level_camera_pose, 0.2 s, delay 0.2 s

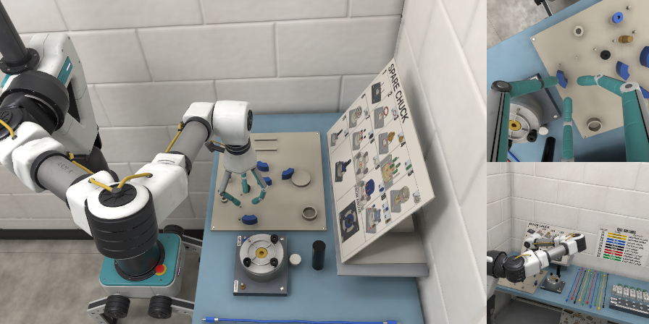R -85 979 704, 0 100 -1, 84 0 54, 35, tips 0 -24 199, 21 12 199, -20 12 200. Base. Camera 1073, -7 76 64, 100 9 0
R479745426500600499584500554035t500500500i500500500m500500500 B500500500

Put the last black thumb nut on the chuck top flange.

R479747442500600499546500589035t500501500i499500500m500500499
